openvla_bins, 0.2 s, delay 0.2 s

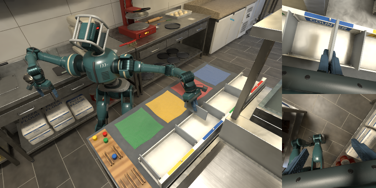R -668 8 1141, 9 75 65, -98 -5 20, 110. L 334 89 952, 35 88 33, -77 47 -43, 5. Base. Camera 876, -9 -75 -65

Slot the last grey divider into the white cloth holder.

128 128 128 128 128 128 255 155 118 136 128 128 128 1 128 128 128
